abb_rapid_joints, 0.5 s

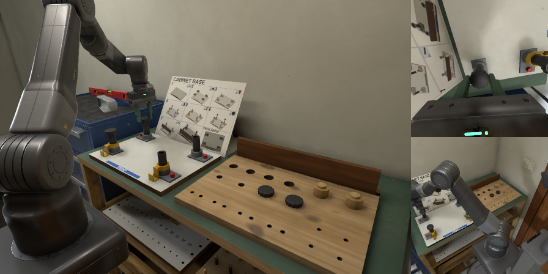R joints -38 48 67 0 65 134, 567 320 118, 0 0 -100, -99 10 0, 44. Torso joints 493. Base. Camera -50 -575 443, 69 61 -37, 65 -76 -4
MoveAbsJ [-38.4,48.0,66.6,0.0,65.0,134.4], vmax, fine, tool0;
g_MoveTo 43.9;
Set_torso [493.2];
Set_base [0.0,0.0,0.0];

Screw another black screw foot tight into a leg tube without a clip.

MoveAbsJ [-38.4,48.0,66.7,-0.1,65.0,161.7], vmax, fine, tool0;
g_MoveTo 41.0;
Set_base [-0.1,-0.1,0.0];
